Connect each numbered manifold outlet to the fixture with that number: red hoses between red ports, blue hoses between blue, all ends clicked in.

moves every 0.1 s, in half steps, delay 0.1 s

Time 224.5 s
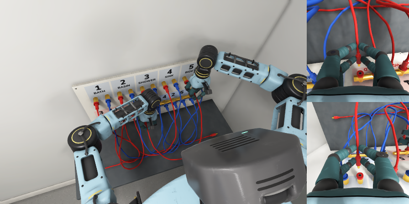C554 R549662380500600500403500474002t519490632i519509632m481513630r481489631e618614345 L491703362490599497403490478002t519508631i519490632m481490630r481514630e443639308

R493506521 L491502516
hold
L496500499502500501500
hold
hold
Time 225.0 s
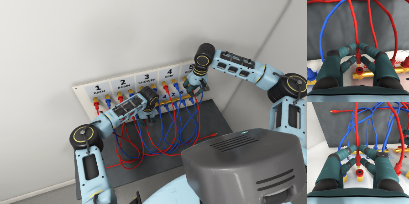C554 R548663384499600501404500473002t519490632i519509632m481513630r481489631e615615347 L490704365490600498403490477002t519508631i519490632m481490630r481514630e445639309

L499498497
hold
R497498495
R497496495 L498496499
hold
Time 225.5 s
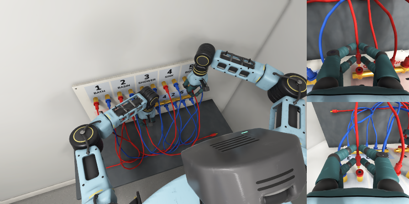C554 R547663384499600501404500473002t519490632i519509632m481513630r481489631e615615347 L490704365490599499403490477002t519508631i519490632m481490630r481514630e445639309

hold
hold
hold
L496500507
L492502518499502502500
L491502529
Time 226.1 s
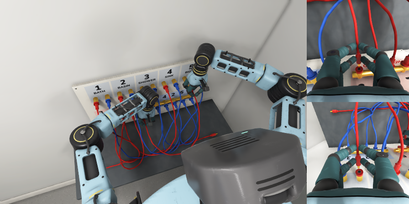C554 R547663384499600501404500473002t519490632i519509632m481513630r481489631e615615347 L489704366490599499403490477002t519508631i519490632m481490630r481514630e445639309

L490500531
L493498521
hold
hold
hold
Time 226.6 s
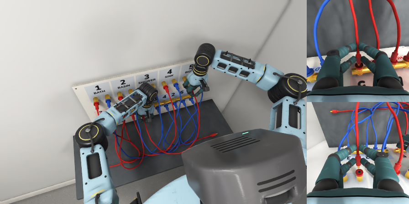C554 R547663384499600501404500473002t519490632i519509632m481513630r481489631e615615347 L488704371489599498403489478002t519508631i519490632m481490630r481514630e449639311

hold
R498500499
L496500507t500468478i500545462m500541467r500459469
L493502517t500467475i500547457m500543463r500457465
L489504528t500466475i500547456m500543462r500456464
L487508534
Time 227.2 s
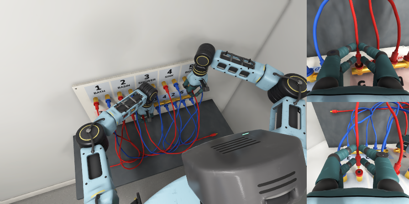C554 R547663384499600501404500473002t519490632i519509632m481513630r481489631e614615347 L488704372489599498403489478002t519508631i519490632m481491630r481513630e449639311

L487508534
L487506529
L490504518
L494504506
L499502497
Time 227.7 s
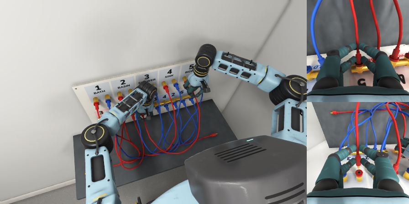C554 R548662382499600502404500473002t519490632i519509632m481513630r481489631e614615347 L487704374489599498403489478002t519508631i519490632m481491630r481513630e453639312

L502500488
L502498486
hold
L502498488
hold
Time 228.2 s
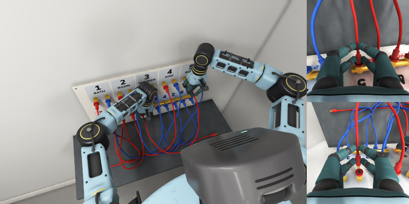C554 R547663385499600501404500473002t519490632i519509632m481513630r481489631e614615347 L487704373489599499403489478002t519508631i519490632m481491630r481513630e449639311

hold
hold
L501498490
L501498492t500472480i500542465m500537470r500461471
Lt500490492i500521486m500518489r500480489
L501498490t500509499i500495498m500494500r500502500
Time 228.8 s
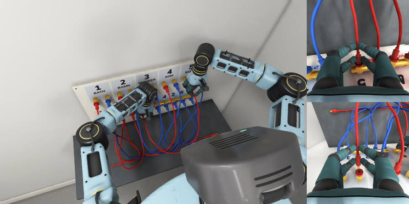C554 R547663385499600501404499473002t519490632i519508632m481513630r481489631e615615347 L487704373489599499403489478002t519508631i519490632m481491630r481513630e449639311

L506492475t500514500i500488499m500487501r500509501
L513486458t500515502i500485500m500486501r500509501e480490491
L522476438500496500500t500510501i500488501r500509501
L527472422498492499500t500503501i500495501m500495501r500504501
L530466407499486497500m500499500r500501500
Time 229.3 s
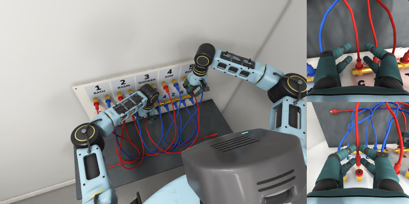C554 R547663384499600501404499473002t519490632i519508632m481513630r481489631e615615347 L490701366489599499403489477030t519523631i519477631m481477631r481523631e446638310

L529460396499480497500t500499500i500501500m500501500r500499500
L526452391499478496500t500499500
L524446390500478494500
L522442392500478494500e458486472
L521440393501478492500e465480476
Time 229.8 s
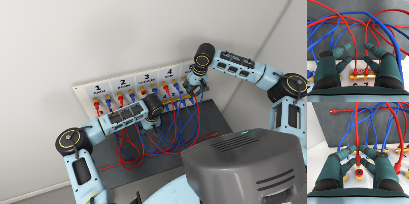C554 R547663384499600501404499473002t519490632i519508632m481513630r481489631e615615347 L496692345492600499407492464028t519522631i519478631m481477631r481523631e437636304

L519444401500480494500e473482481
L517452413500482494500
L510464434499486496500
L508476456
L503488476
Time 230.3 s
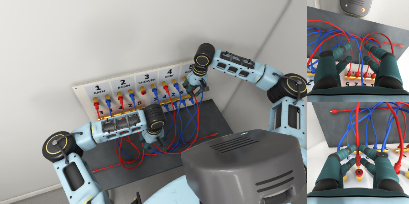C554 R547663384499600501404499473002t519490632i519508632m481513630r481489631e615615347 L499682327497600499412497452028t519522631i519478631m481477631r481522631e430633300

L501494490498498499500
hold
hold
hold
hold
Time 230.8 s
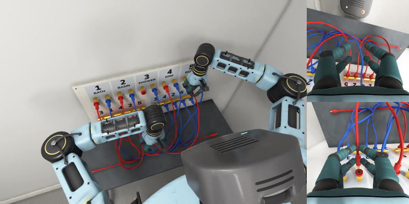C554 R547663384499600501404500473002t519490632i519508632m481513630r481489631e614615347 L500681325497600498413497451028t519522631i519478631m481477631r481522631e430633300

hold
hold
hold
hold
hold
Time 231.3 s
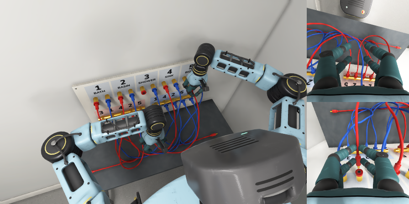C554 R547663384499600501404500473002t519490632i519508632m481513630r481489631e615615347 L500681325497600498413497451028t519522631i519478631m481477631r481522631e430633300

hold
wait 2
R496498507
R492496518
R489496528e472492510
R488498530
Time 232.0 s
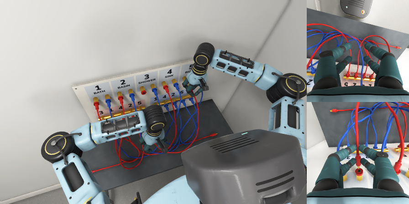C554 R547663386499600501404499473002t519490632i519508632m481513630r481489631e613615347 L500681325497600498413497451028t519522631i519478631m481477631r481522631e430633300

R491498520
hold
hold
R499500504500500500500
L500500500
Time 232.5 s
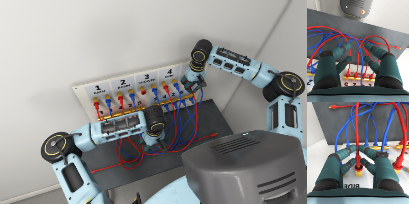C554 R545662389499600501404500473002t519490632i519508632m481513630r481489631e610614348 L500681325497600498413497451028t519522631i519478631m481477631r481522631e430633300

hold
R497500503t500529482i500461470m500463475r500537474
R494502513t500535475i500455459m500457465r500544463
R490504524t500535474i500454457m500456463r500545461
R489506534
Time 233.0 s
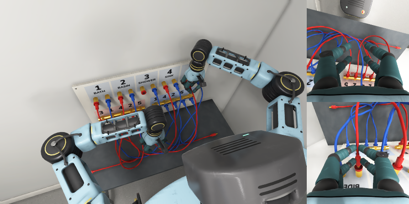C554 R545663390500600500404500473002t519490632i519508631m481512630r481489631e609615349 L500681325497600498413497451028t519522631i519478631m481477631r481522631e430633300

R489508536
R489508534m500456463
R492506527
R496504513
R499504502
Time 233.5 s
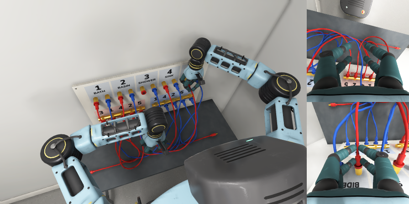C554 R544663392500600500404500473002t519490632i519508631m481512630r481489631e606615350 L500680323497600499413497451028t519522631i519478631m481477631r481522631e430633300

R502500494
R504498489 L496502505500500500500
R504498489
hold
hold
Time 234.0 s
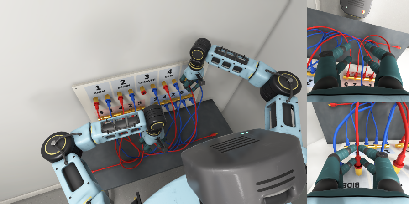C554 R544663392499600501404500473002t519490632i519508631m481512630r481489631e609615349 L499681325497600498413497451028t519522631i519478631m481477631r481522631e430633300

hold
Rt500532478i500457463m500459468r500542466 L502498494
R500498494t500516490i500475483m500476486r500525485
Rt500496498i500503497m500500498r500499498
R502496492t500488500i500514500m500510501r500489501
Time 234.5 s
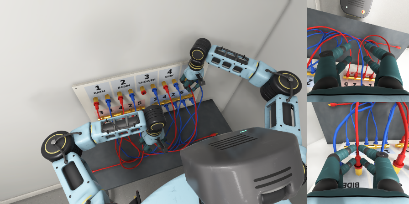C554 R544663392499600501404500473002t519489631i519508631m481512630r481488631e609615349 L500681325497600499413497451028t519522631i519478631m481477631r481522631e430633300

R508480482t500487500i500516500m500511501r500488500 L497498495500498500500
R517462466500504500500m500511502r500488501 L487500494500496500500
R536456440500514500500t500496500i500506500m500505500r500495500e549480478 L460502487500486500500
R558464418498524499500t499500500m500501500r500499500 L431506478501476498500
R576482407498534499500t500501500 L405508470503468499500
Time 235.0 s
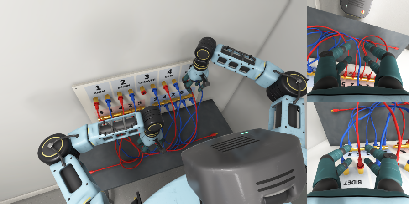C554 R548657385499600501403499477030t519477631i519523631m481523631r481476631e613613347 L496681324497600498415497447028t519522631i519478631m481477631r481522631e428633298

R587496410496540499500r500502500 L389510465503464499500
R589512430496544499500r500501500 L386512464502462501500
R587524450496546499500 L387512466500462500500
R584534466496548499500 L392510470500464500500
R584540474498548499500 L394510471500464500500
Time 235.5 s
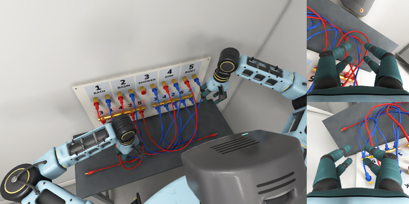C554 R566658370499600501400499507029t519477631i519523631m481522631r481478631e632615336 L473683317499600500433499426028t519522631i519478631m481477631r481522631e413633276

R583540478498548499500 L395510469499464502500
R581540477498548499500 L397510467499464502500
R578544479499548497500 L399514468499464502500
R573550481499546497500 L404518472502464501500
R567560486501546498500 L409526475502462501500
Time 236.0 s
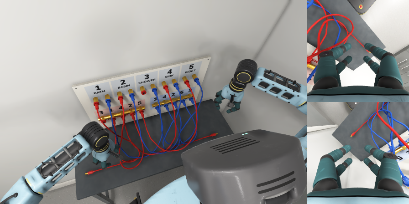C554 R583667365499600500409499542029t519477631i519523631m481522631r481478631e645621323 L451686311500600499454499411028t519522631i519478631m481477631r481522631e407630251

R560572490500546500500 L416534480502462501500
R550584495500548500500 L425544485500460500500
R540598498500548500500 L433554491499458502500
R530612503501548498500 L442564496499456502500
R523622505501546498500 L449572501499454502500
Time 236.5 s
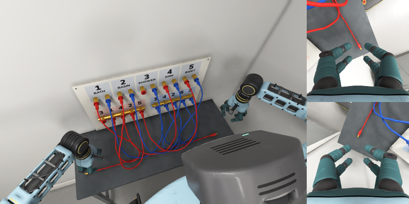C554 R595685364499600500429500571029t519478631i519523631m481522631r481478631e651626313 L434695308500600500483500402028t519522631i519478631m481477631r481522631e408628238

R518628508501546498500 L453578502502454501500
R516630509502546501500 L457580503502454501500
R514630509502546501500 L458580501502454501500
R506626506502544501500e479514540 L461580502501456503500
R484610497502534501500e470514549 L476580503501466503500
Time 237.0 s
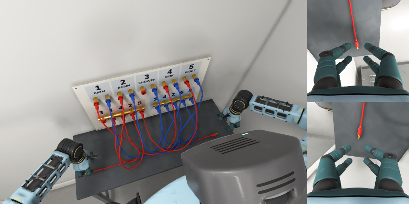C554 R599713366500600499458501591029t519478631i519523631m481522631r481478631e650629316 L424712309500600499517499401028t519522631i519478631m481477631r481522631e408630239

R457588491502522501500 L490580505502476501500
R435564481502512501500 L505574506
R426544476 L513564506e500520534
R438528478 L513548504
R455518482 L511530504
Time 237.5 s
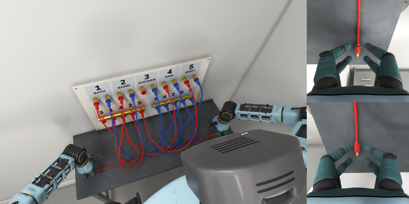C554 R588729364500600500471500596029t519478631i519523631m481522631r481478631e642633327 L423728311500600500531500405028t519522631i519478631m481477631r481522631e408636245

R476510488 L506516500
hold
hold
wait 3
R502498501 L503498499
R504498501
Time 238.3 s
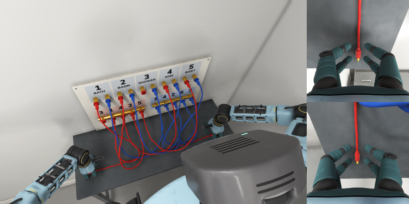C554 R584731362500600500471500596029t519478631i519523631m481522631r481478631e639634330 L424731311500600500531500405028t519522631i519478631m481477631r481522631e408637247

hold
L502500501
hold
R501500498
hold
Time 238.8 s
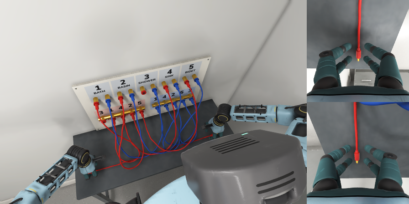C554 R584731363500600500471500596029t519478631i519523631m481522631r481478631e639634330 L424731312500600500531500405028t519522631i519478631m481477631r481522631e408637248

R501504496 L501504496
R500512494 L503510497
R500520494 L505520497
R502526494 L505526497
R501528496 L503528499
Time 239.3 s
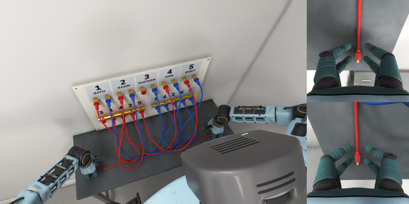C554 R584733362500600500471500596029t519478631i519523631m481522631r481478631e639635330 L424734311500600500531500405028t519522631i519478631m481477631r481522631e408638248

R501528498 L501528498
R501524498 L501522498
hold
Rt500501500m500499500r500501500 L501510498
Rt500507498i500489497m500488497r500511497 Lt500496500i500505500m500505500r500496500
